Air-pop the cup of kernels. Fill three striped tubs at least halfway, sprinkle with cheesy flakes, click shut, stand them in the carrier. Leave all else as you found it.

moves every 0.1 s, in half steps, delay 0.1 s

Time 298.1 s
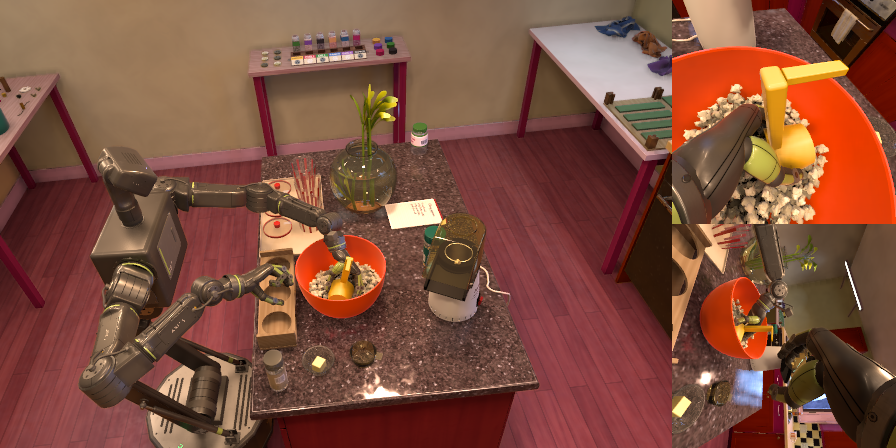C542 R449767485571570495532474591042t515519624i524575625m506576625r490540566l479539559e357750411 L485818525462572442408467520068t516493625i521411626m504410626r487409621l472415609e418779604

hold
hold
hold
hold
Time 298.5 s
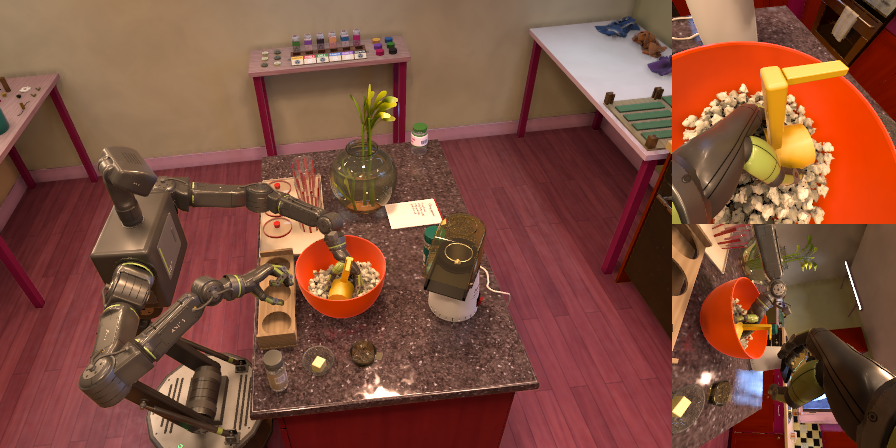C542 R449767485571570495532474591042t515519624i524575625m506576625r490540566l479539559e357750411 L485819526461572442408467521067t516493625i521411626m504410626r487409621l472415609e418780605

hold
R498498506
hold
hold
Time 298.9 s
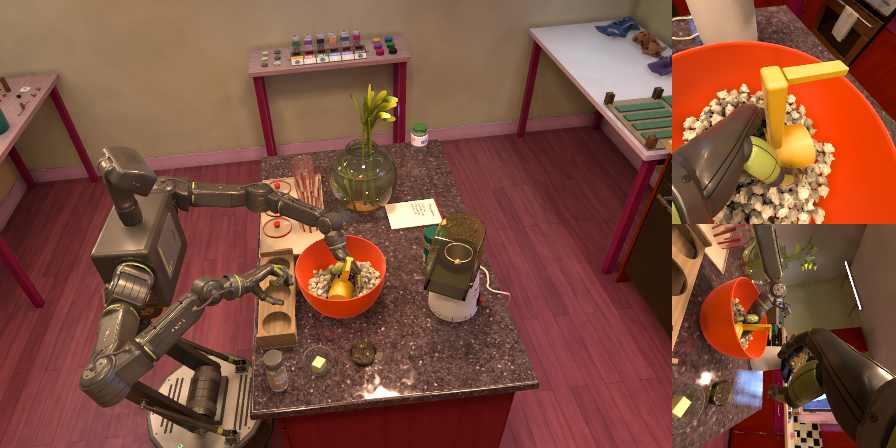C542 R449767485571570495532474591042t515519624i524575625m506576625r490540566l479539559e357750411 L485819526461572442408467521067t516493625i521411626m504410626r487409621l472415609e418780605

hold
hold
L497500522511504495500
L496502541520508492500
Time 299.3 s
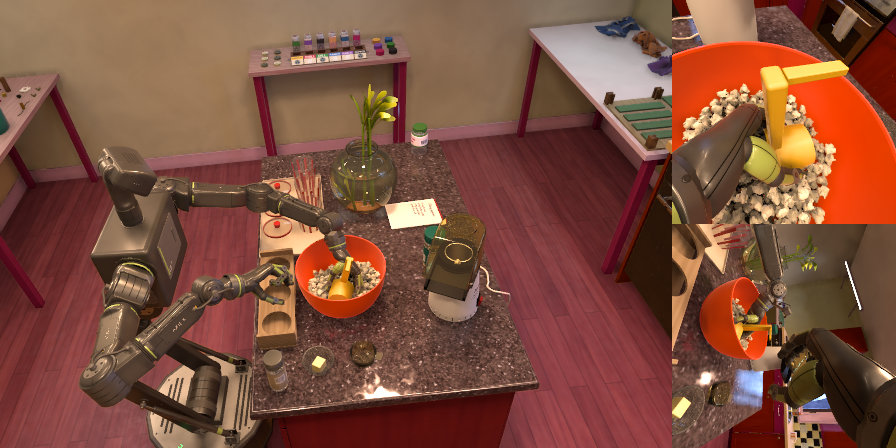C542 R449767485571570495532475591042t515519624i524575625m506576625r490540566l479539559e357750411 L485819526461572442408467521067t516493625i521411626m504410626r487409621l472415609e418780605

L496502551522514496500e500476510
L493500551522516500500
L494496550520516502500
L494492547521514498500
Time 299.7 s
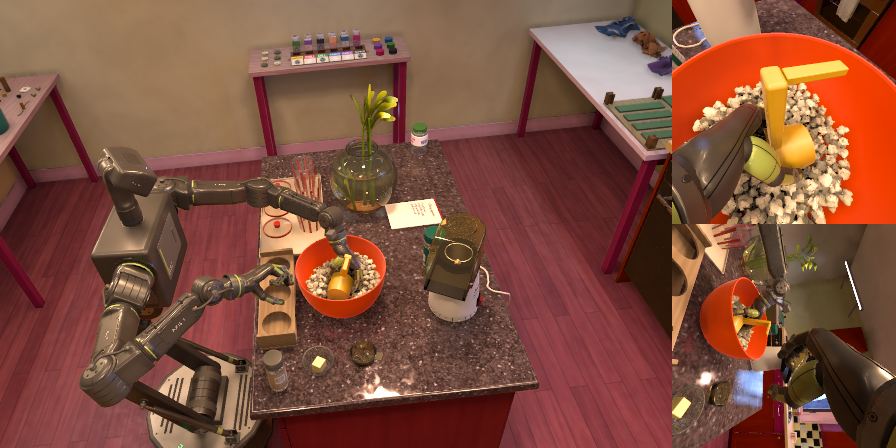C542 R449767485571570495532475591042t515519624i524575625m506576625r490540566l479539559e357750411 L484821536459581458409466524067t516493625i521411626m504410626r487409621l472415609e418775607

L495490538524510490500
L497488529527506482500
L495488518526504477500
L494488513524502473500
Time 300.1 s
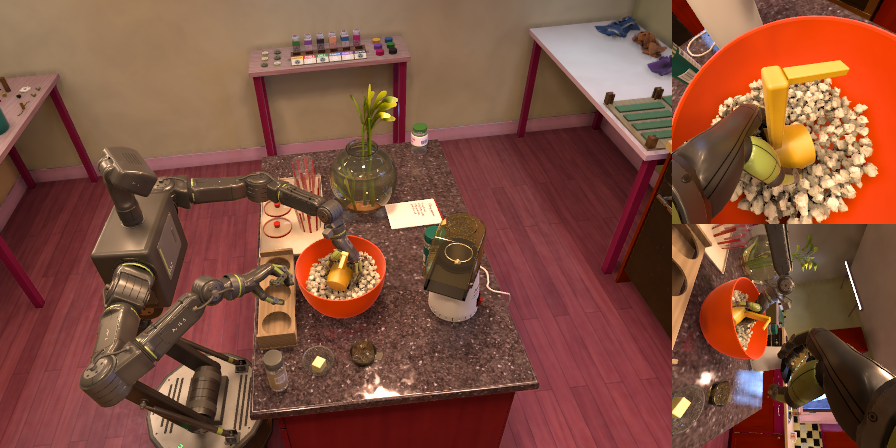C542 R449767485571570495532475591042t515519624i524575625m506576625r490540566l479539559e357750411 L484820545462590477409468525067t516493625i521411626m504410626r487409621l472415609e418771610

L494490508524502473500
L497490508526502474500
L497492505529500476500e503472492
L498492503529496479500e504472481
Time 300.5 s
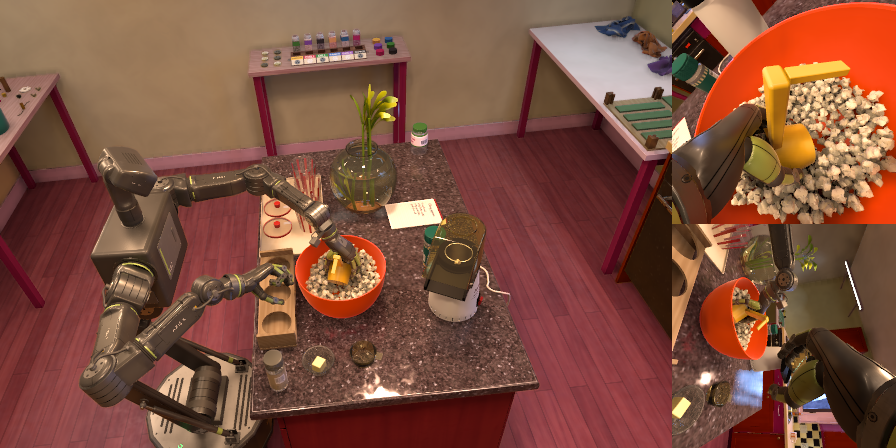C542 R449767485571570495532475591042t515519624i524575625m506576625r490540566l479539559e357750411 L484818548481598495404483521067t516493625i521411626m504410626r487409621l472415609e418767614

L498490503531494483500e506474467
L497490505532492489500e507474456
L499484504531488490500e504478452
L501480506532486493500e503480443
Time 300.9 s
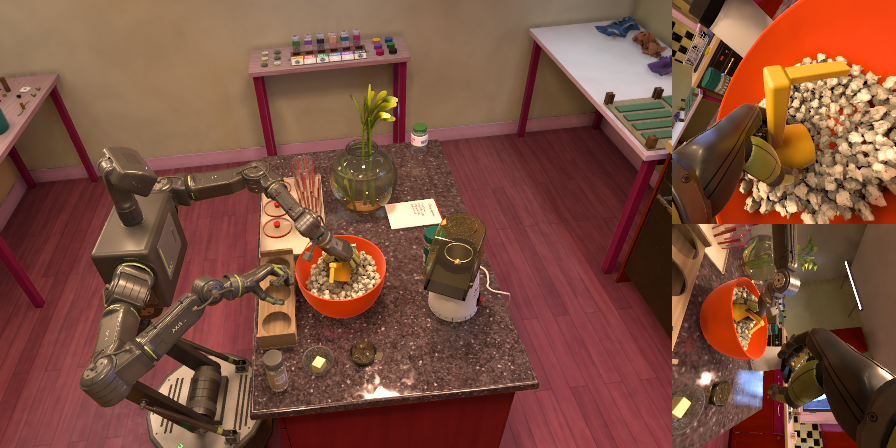C542 R449767485571570495532474591042t515519624i524575625m506576625r490540566l479539559e357750411 L485817550494598518401491514067t516493625i521411626m504410626r487409621l472415609e419760608

L501468506529488496500
L500456507529490496500
L498446506529494496500
L497444500532500496500
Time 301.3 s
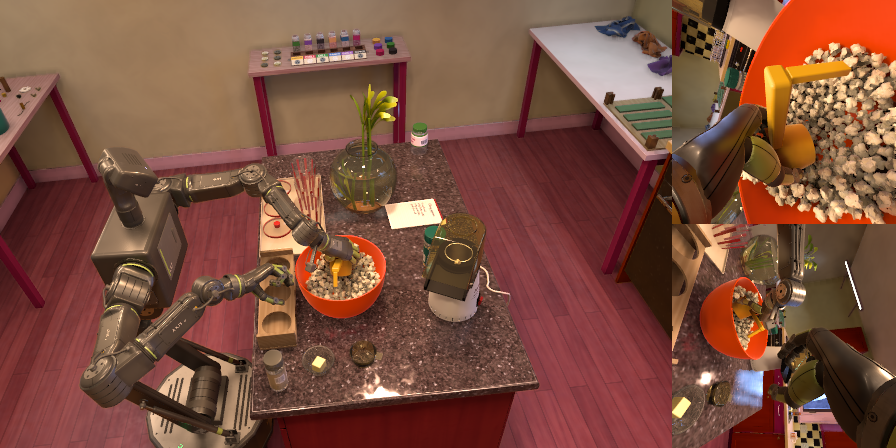C542 R449767485571570495532475591042t515519624i524575625m506576625r490540566l479539559e357750411 L486811551495592539400494503067t516493625i521411626m504410626r487409621l472415609e419755597

L497444498534502497500e495490445
L497448498534504497500e496502451
L497456498527504497500e497504459
L497468498519502497500e497506466
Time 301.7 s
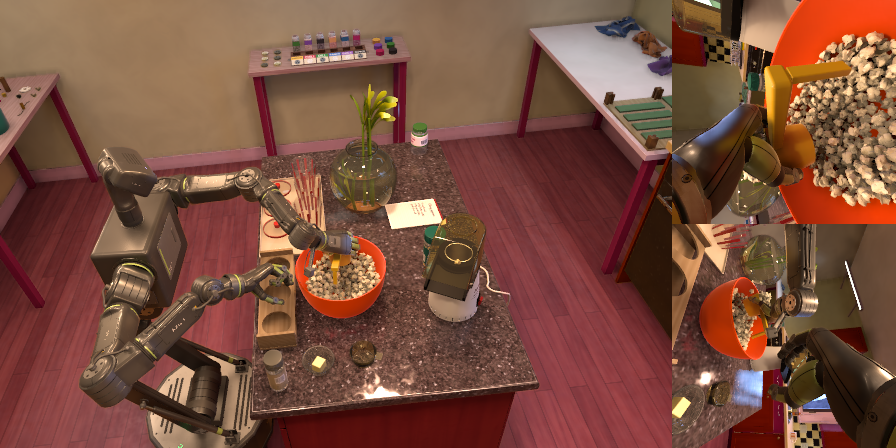C542 R449767485571570495532475591042t515519624i524575625m506576625r490540566l479539559e357749411 L486798552498579561400496503067t516493625i521411626m504410626r487409621l472415609e418752587

L496482502511500498500e498510482
Le500504490
L498498503
hold
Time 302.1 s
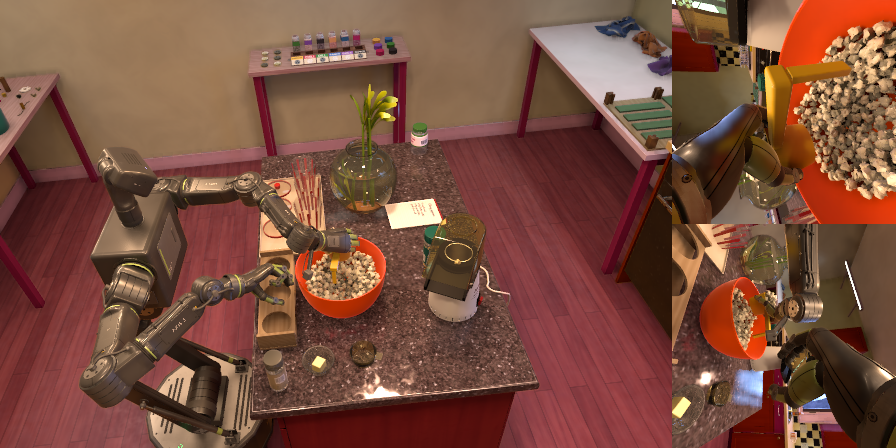C542 R449767485571570495532474591042t515519624i524575625m506576625r490540566l479539559e358749411 L486794552500573568400497503067t516493625i521411626m504410626r487409621l472415609e418753583

hold
hold
hold
L497496500494500501500
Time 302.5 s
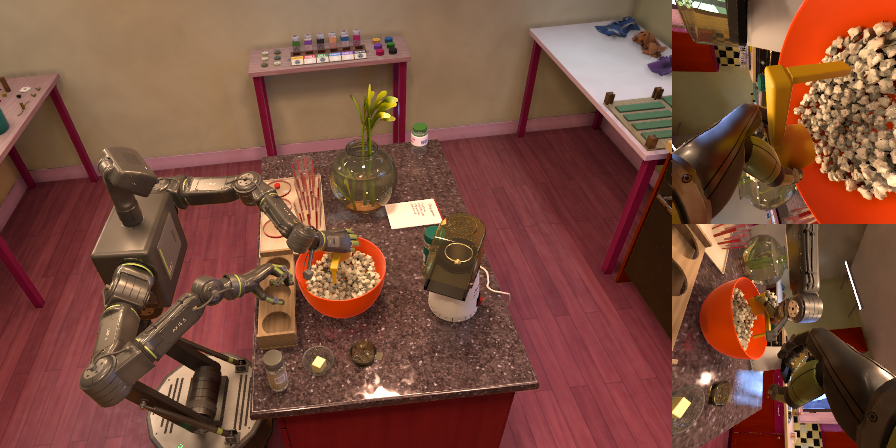C542 R449767485571570495532475591042t515519624i524575625m506576625r490540566l479539559e357750411 L486794551500573568400497503067t516493625i521411626m504410626r487409621l472415609e418753583

L498496499486500502500
L498494496478500504500
L496494495469500505500
L497492493464500506500
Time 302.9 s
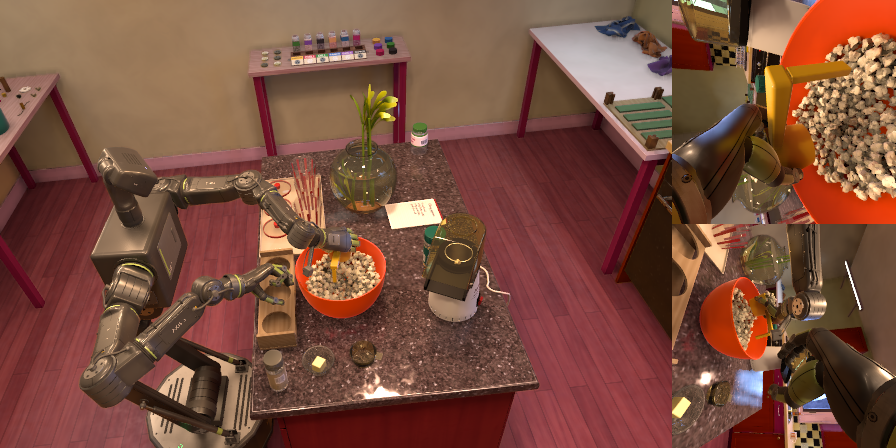C542 R449767485571570495532474591042t515519624i524575625m506576625r490540566l479539559e357750411 L486794550498579561400495503067t516493625i521411626m504410626r487409621l472415609e418753585

L497492493462498505500
L499492492462498505500
L499494492462500505500
L499494492465500505500
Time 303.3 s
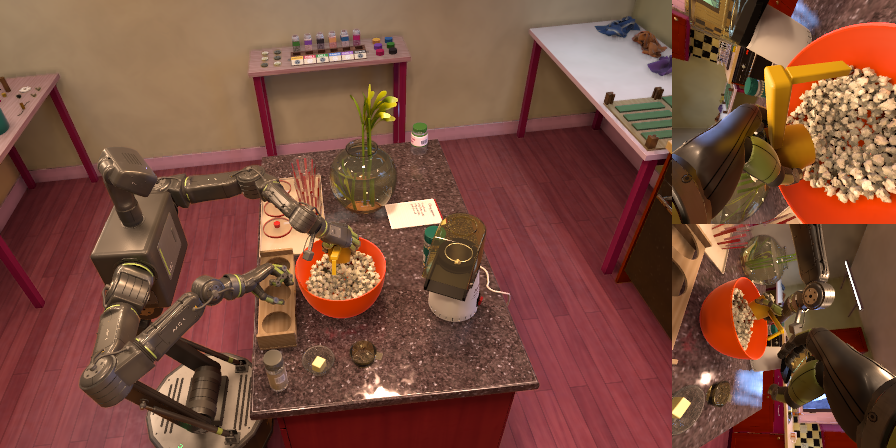C542 R449767485571570495532475591042t515519624i524575625m506576625r490540566l479539559e357750411 L486793547494593537400492504067t516493625i521411626m504410626r487409621l472415609e419753593

L497494493468498504500
L497494498476500503500
L499494502487500501500
L497492505503502500500
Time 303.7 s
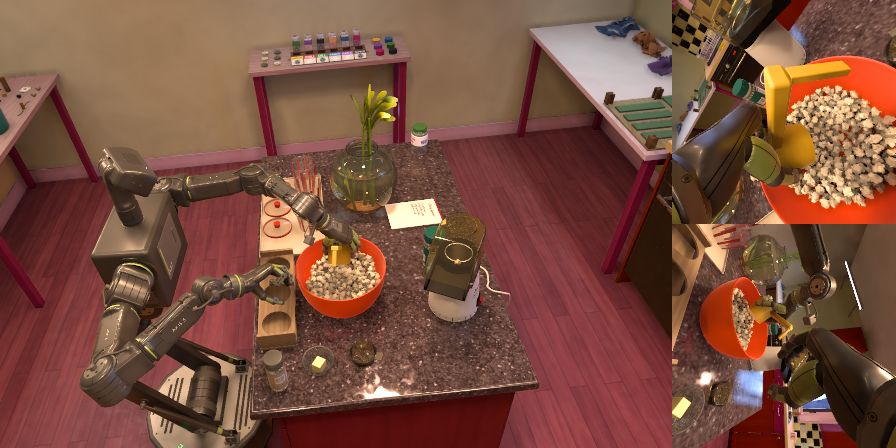C542 R449767485571570495532475591042t515519624i524575625m506576625r490540566l479539559e357750411 L486793544491598515401490506067t516493625i521411626m504410626r487409621l472415609e419756600

L498486510516504499500
L497478518527506497500
L497474522533508494500
L497474525536510494500e495470479
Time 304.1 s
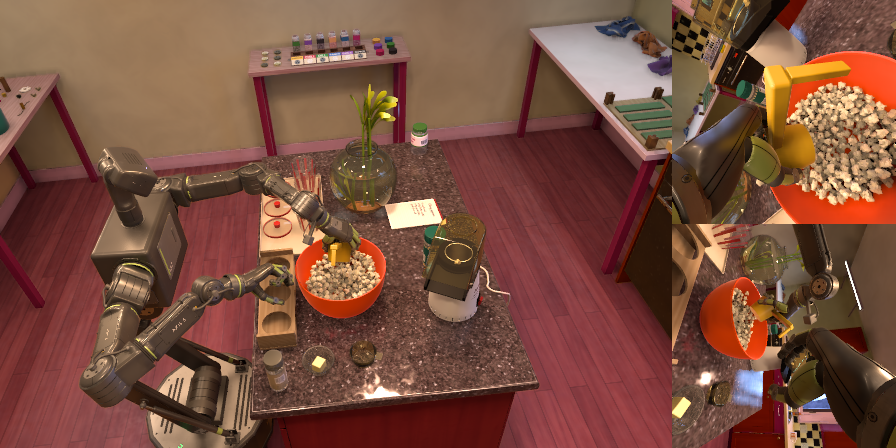C542 R449767485571570495532474591042t515519624i524575625m506576625r490540566l479539559e357750411 L486790547492597525401490508067t516493625i521411626m504410626r487409621l472415609e419754598

L498476528535510495500
L493476531531508495500
L485480539526508494500
L472486561517506497500
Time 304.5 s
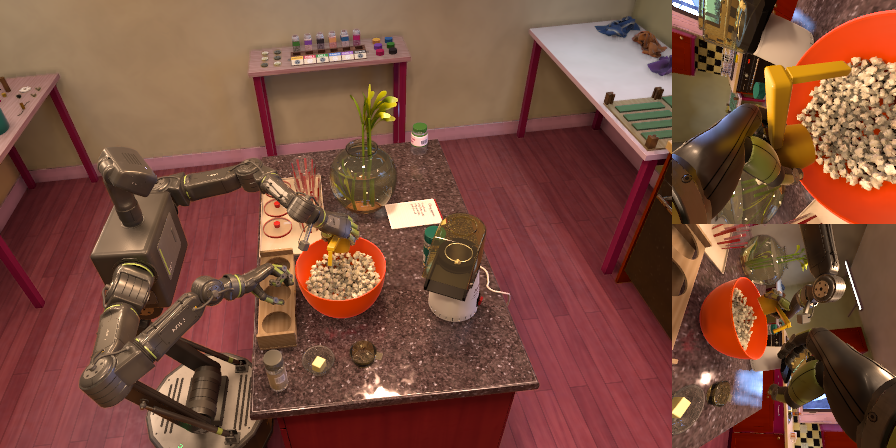C542 R449767485571570495532474591042t515519624i524575625m506576625r490540566l479539559e357750411 L486785553499587549401492513067t516493625i521411626m504410626r487409621l472415609e418748596

L459492579508502499500
L450496592502500501500
L445500596e475496605
L444500597496500502500
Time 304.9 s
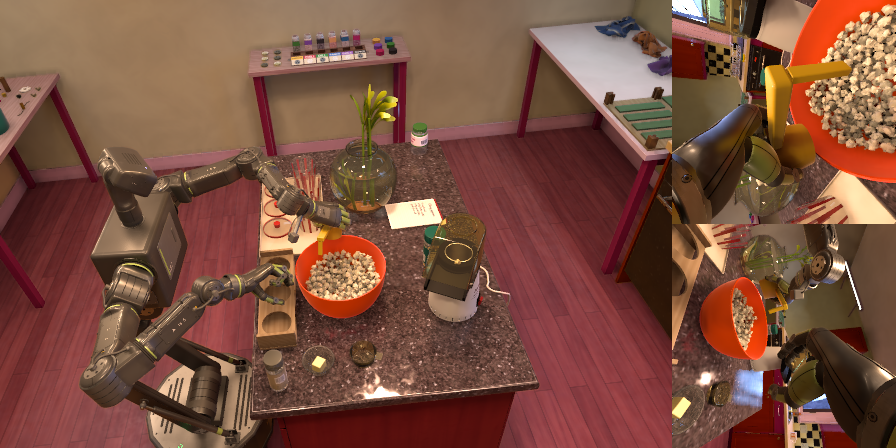C542 R449767485571570495532474591042t515519624i524575625m506576625r490540566l479539559e357749411 L478784569502583556401492515067t516493625i521411626m504410626r487409621l472415609e416747613

L443500595
L443498595497500500500
L445500596497500500500
L447500597496500502500e440508590
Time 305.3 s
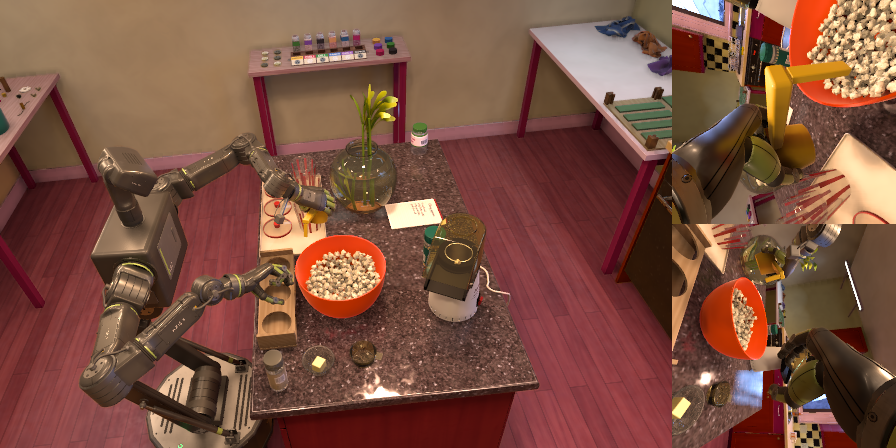C542 R449767485571570495532474591042t515519624i524575625m506576625r490540566l479539559e357750411 L466784589502584555401492515067t516493625i521411626m504410626r487409621l472415609e408748636

L447500597e432508587
L445500596497500500500e427514580
L444500597e420520576
R497498500 L448502598496500502500e413518568
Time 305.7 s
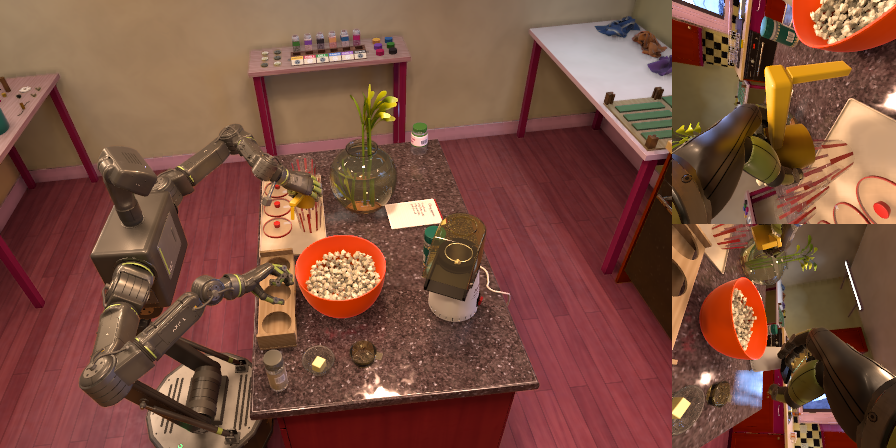C542 R449767486571570495532474591042t515519624i524575625m506576625r490540566l479539559e357750411 L455785610502585553402492516067t516493625i521411626m504410626r487409621l472415609e393751655

L456502598496500502500
L469504600493500503500
L481504597492500504500
L491502562494500501500
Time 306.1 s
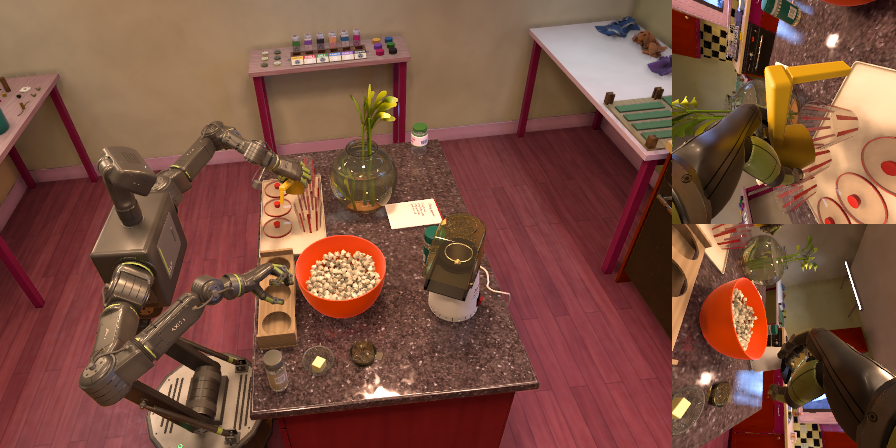C542 R449767486571570495532475591042t515519624i524575625m506576625r490540566l479539559e357750411 L446786631501587550402492517067t516493625i521411626m504410626r487409621l472415609e373756669

L498500520
hold
hold
hold
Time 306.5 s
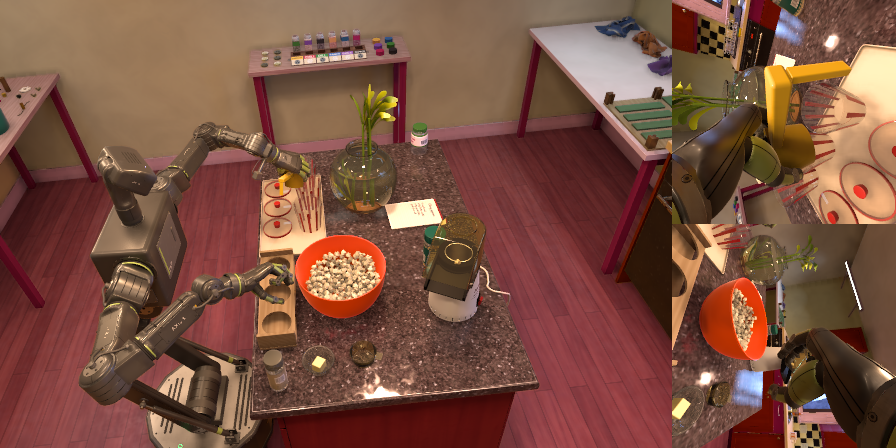C542 R449767486571570495532475591042t515519624i524575625m506576625r490540566l479539559e357750411 L445787640501588547402492517067t516493625i521411626m504410626r487409621l472415609e367758672

hold
hold
L497502547494500501500
L499506592490500503500
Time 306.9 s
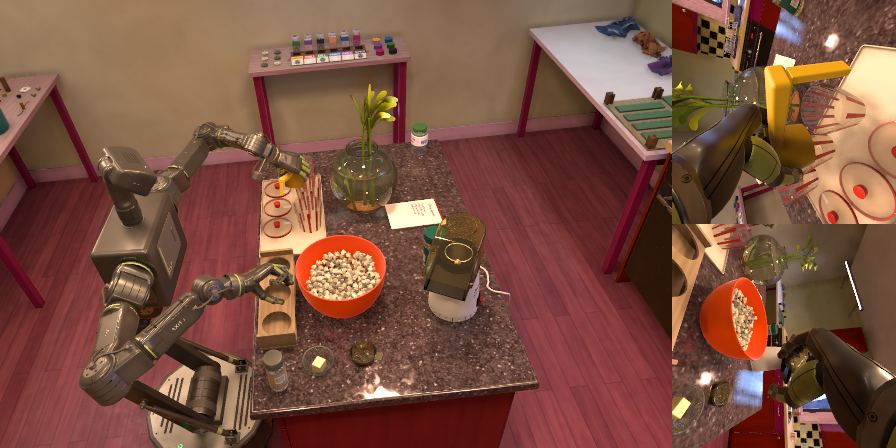C542 R449767486571570495532475591042t515519624i524575625m506576625r490540566l479539559e357750411 L445787639501588547402492517067t516493625i521411626m504410626r487409621l472415609e367758672

L497510613488500504500
L496510610486500502500
L499508595483498503500
L503504573481494503500
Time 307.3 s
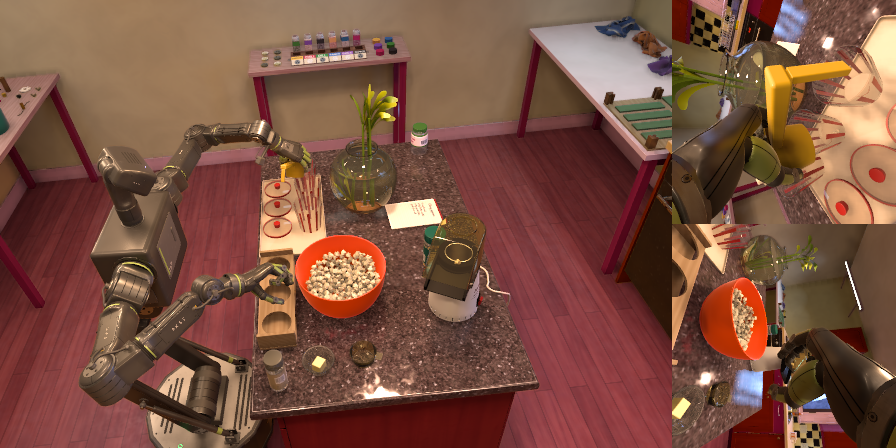C542 R449767486571570495532475591042t515519624i524575625m506576625r490540566l479539559e357750411 L445789661498592539402491518067t516493625i521411626m504410626r487409621l472415609e355761675

L505500542478492504500
L507498517472490505500
L508498506468488504500
L508498506465488505500
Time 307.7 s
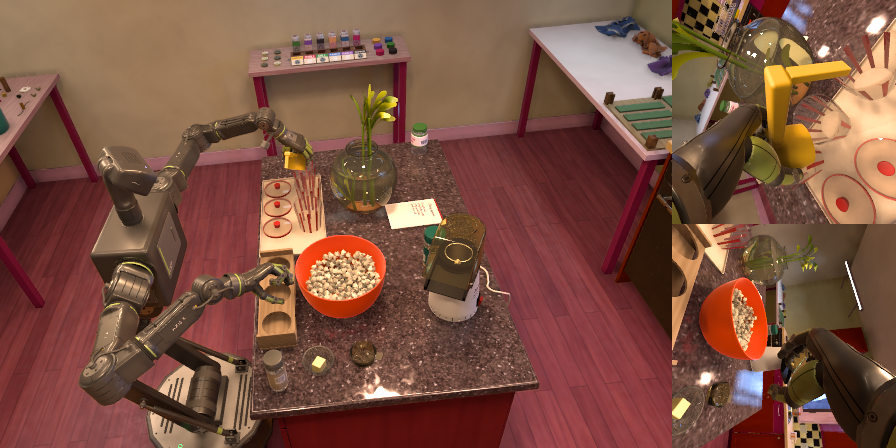C542 R449767486571570495532475591042t515519624i524575625m506576625r490540566l479539559e357750411 L447790671493597522402490514067t516493625i521411626m504410626r487409621l472415609e355761675

L505500506465488505500
L505502506466488503500
L506502509467486501500
L506500512467486501500e508496496
